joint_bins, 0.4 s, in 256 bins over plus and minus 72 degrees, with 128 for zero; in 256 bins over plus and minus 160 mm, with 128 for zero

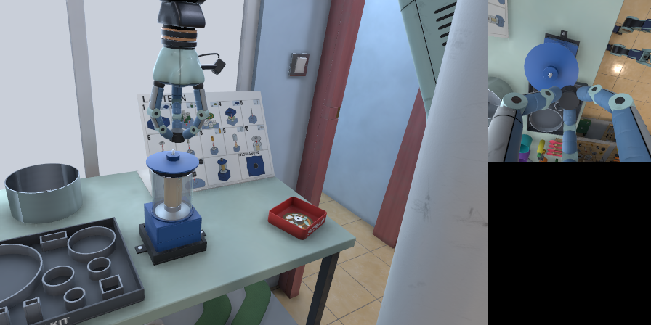R joints -21 17 91 -2 67 -144, 463 178 291, 0 0 -100, -97 25 0, 23, tips 0 -21 146, 17 9 146, -16 10 146. Torso joints 309. Camera -107 358 503, 79 -46 -41, -46 -88 10

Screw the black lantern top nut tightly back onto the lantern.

131 135 116 128 133 96 15 128 128 128 128 128 128 128 128 128 128
